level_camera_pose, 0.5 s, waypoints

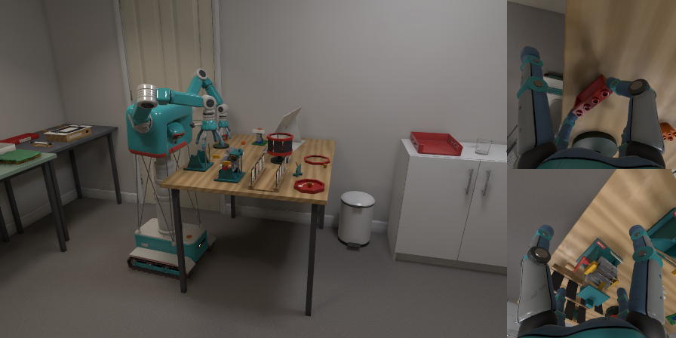R -230 489 1729, -1 100 0, 32 0 95, 126, tips 0 -73 123, 72 0 123, 0 72 123, -72 0 123. L -236 679 2613, 0 100 1, 75 0 66, 57, tips 0 35 123, 87 0 116, 0 -36 123, -88 0 115. Base. Camera 714, 0 34 94, 100 0 0
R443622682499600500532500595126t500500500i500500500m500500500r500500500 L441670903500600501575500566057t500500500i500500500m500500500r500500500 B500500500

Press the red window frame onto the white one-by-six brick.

L442664903500600501578500563042t500479492i495500503m500530489r509500505
